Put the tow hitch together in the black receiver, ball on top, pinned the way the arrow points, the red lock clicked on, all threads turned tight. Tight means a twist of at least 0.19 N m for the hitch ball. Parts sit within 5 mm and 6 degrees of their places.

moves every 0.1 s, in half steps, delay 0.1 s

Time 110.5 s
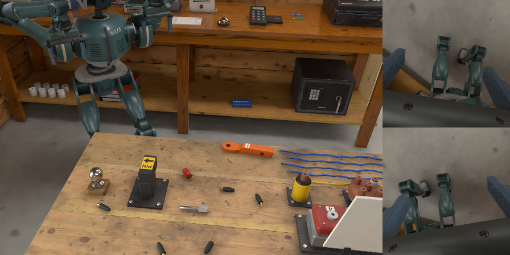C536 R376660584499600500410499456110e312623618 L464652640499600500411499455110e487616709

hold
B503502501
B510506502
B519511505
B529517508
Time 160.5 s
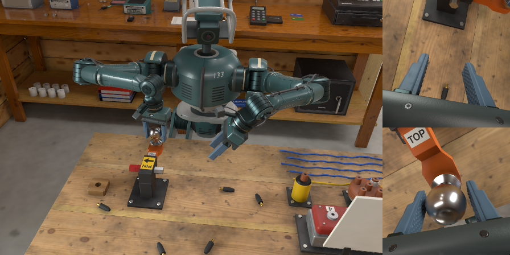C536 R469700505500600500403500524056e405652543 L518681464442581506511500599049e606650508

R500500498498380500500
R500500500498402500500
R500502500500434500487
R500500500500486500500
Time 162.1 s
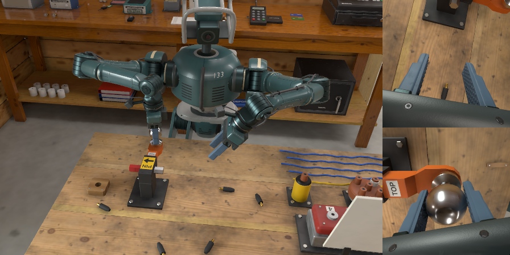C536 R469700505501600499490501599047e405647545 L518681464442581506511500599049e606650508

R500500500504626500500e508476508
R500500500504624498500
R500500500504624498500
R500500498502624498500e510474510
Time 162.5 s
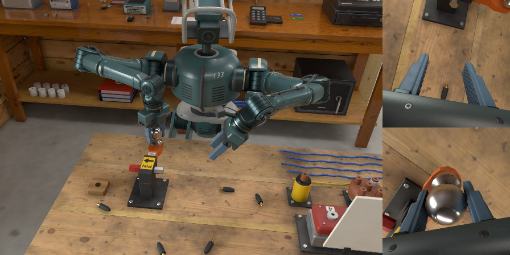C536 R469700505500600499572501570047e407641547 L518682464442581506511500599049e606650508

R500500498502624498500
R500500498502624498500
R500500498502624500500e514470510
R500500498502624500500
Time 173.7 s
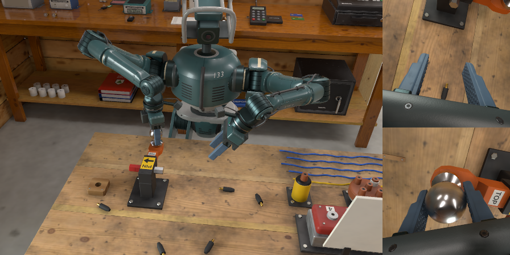C536 R469701505500600499519499402047e413629552 L518682464442581506511500599049e606650508

R500500498500594500500
R502500498500572500500
R500500498500542500506e514484508
R500500498500518500504
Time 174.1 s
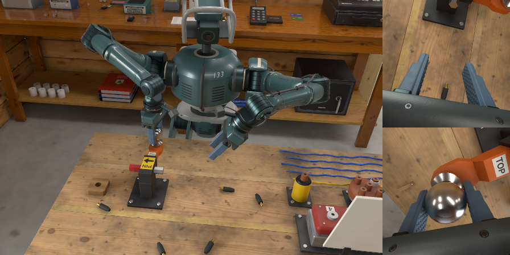C536 R469701506499600500462500408047e416624554 L518682464442581506511500599049e606650508

hold
hold
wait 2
R500500498498478500510
R500500498498450500500
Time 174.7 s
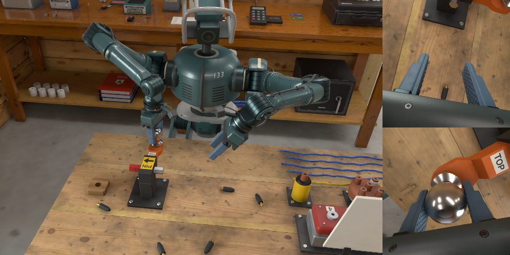C536 R469701506500600500458500409047e418623554 L518681464442581506511500599049e606650508

R500500498500414500500
R500500500500390500500
R500500500500380498500
R500500500498382498500e480530490
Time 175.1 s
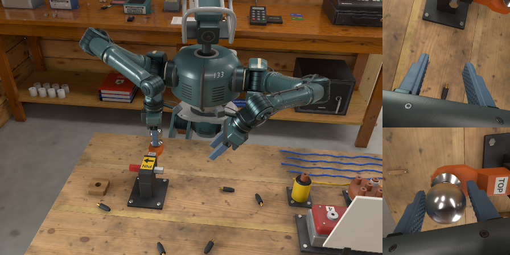C536 R469701505500600500512500401057e414628552 L518682464442581506511500599049e606650508

R500500500498402500500
R500500500500434500487
R500502500500486500500
R500500500500536500500
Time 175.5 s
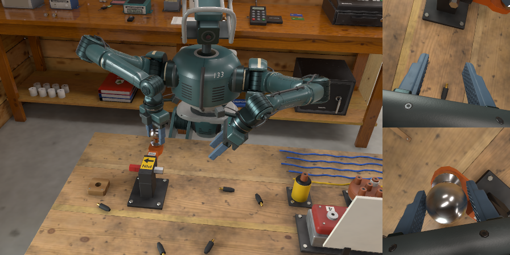C536 R469701505500600500573500431051e411633550 L518682464442581506511500599049e606650508

R500502502500580500495
R500502500502610500500e520468512
R498500500502624500494
R500500500502624500500
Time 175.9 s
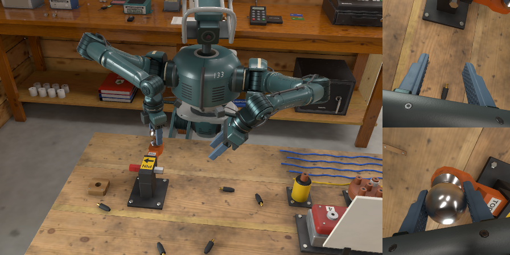C536 R469701505500600500544499410047e412629552 L518682464442581506511500599049e606650508

R500500498500602502500
R500500498500574502500
R500500498500542500500
hold
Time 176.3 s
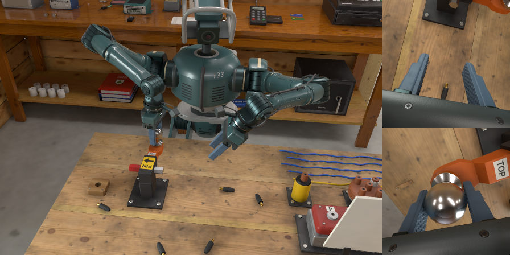C536 R469701506499600500466500406047e417624554 L518681464442581506511500599049e606650508

hold
hold
R500498498500502500526
hold
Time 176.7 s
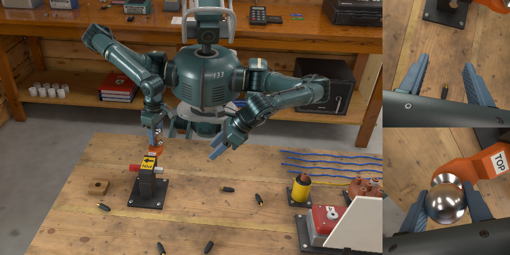C536 R469701506500600500459500409047e417623554 L518681464442581506511500599049e606650508

R500496500
R500494502
R500478502
R500458502
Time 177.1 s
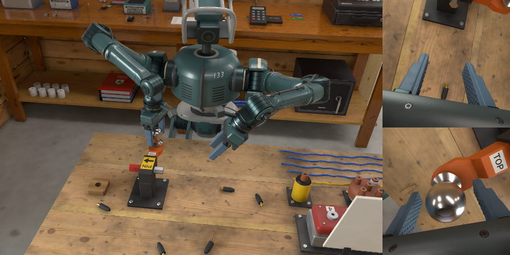C536 R469700506500600500458500409073e417623554 L518682464442581506511500599049e606650508

R500436500
R498422500
R486420496
R468426494
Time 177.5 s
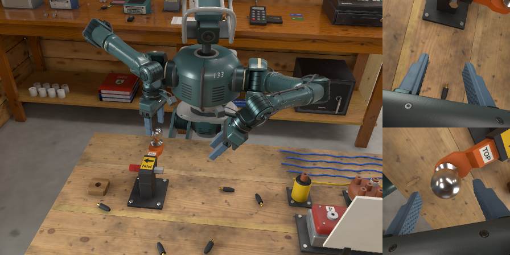C536 R468686506500600500458500409073e417620558 L518682464442581506511500599049e606650508

R438442487
R412460481
R408476481e456532516
R424484485e464530510
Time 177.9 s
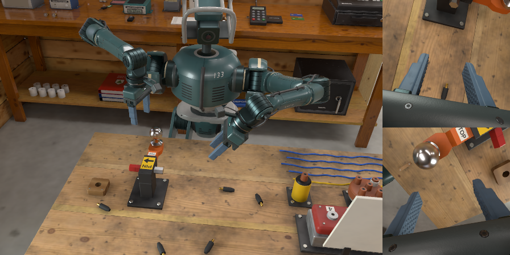C536 R454675503500600500458500409073e412621563 L518682464442581506511500599049e606650508

R456492492
hold
hold
hold
